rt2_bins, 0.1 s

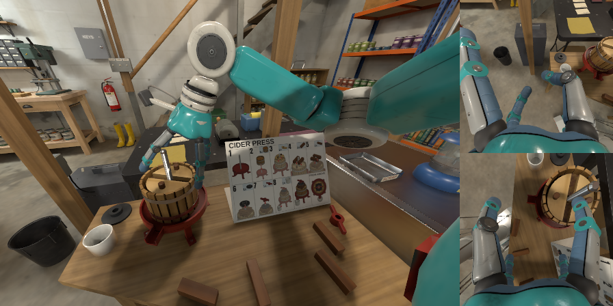R 440 -132 1049, 22 31 -93, 16 -95 -28, 126, tips 0 -72 123, 73 0 123, 0 73 123, -73 0 123. L 478 370 1130, 76 -28 -59, 14 -81 57, 27, tips 0 20 123, 96 0 109, 0 -21 123, -96 0 109. Base. Head -36 30. Camera 149 -53 1231, 70 -51 -50, -59 -81 0

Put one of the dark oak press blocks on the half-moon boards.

0 114 123 119 138 122 133 0 128 128 128 128 128 128 128 128 128 128 128 128 128 128 128 128 128 128 200 128 128 128 128 128 128 128 128 128 128 128 128 128 128 128 128 128
